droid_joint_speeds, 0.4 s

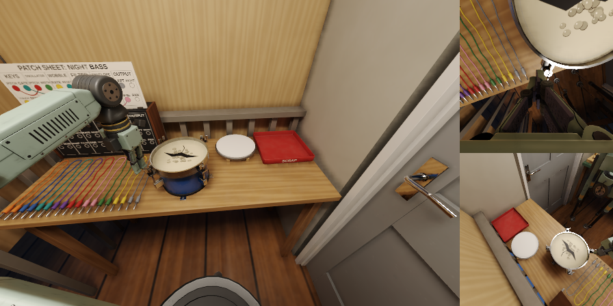R joints -73 112 77 98 67 99 4, 680 169 175, 0 0 -100, -54 -84 0, 0. Torso joints 612. Head -16 39. Camera 239 -24 533, 75 -21 -63, -28 -96 0

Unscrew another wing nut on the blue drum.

[0.08, 0.02, -0.07, 0.22, -0.06, -0.04, -0.06, 1.00, 0.000, 0.00, 0.00]
